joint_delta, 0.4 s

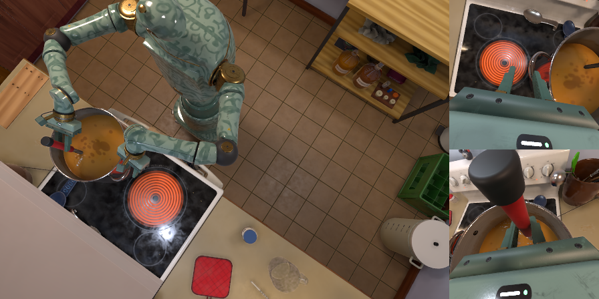R joints 97 35 -74 98 77 -83 -106, 639 -122 311, 78 21 -59, 25 -97 0, 25. L joints 116 36 -91 103 -133 98 36, 560 141 299, 57 -3 -82, -4 -100 1, 36. Torso joints 368. Base. Camera 422 476 1338, -13 -9 -99, -59 81 1

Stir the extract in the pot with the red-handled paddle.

R523600495725553402654475 L500500500500500500500500 B500500500
